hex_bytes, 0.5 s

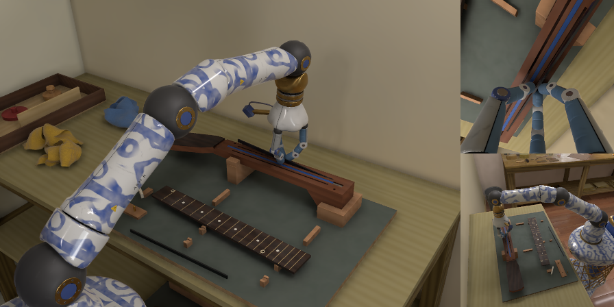R 97 676 1057, -7 100 4, 60 1 80, 6, tips 0 -13 146, 8 6 146, -8 6 146. Base. Camera 777, -2 53 85, 100 5 0

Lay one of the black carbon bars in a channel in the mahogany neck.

800800800800800800E888007EF80582A8068127DC811804800800800
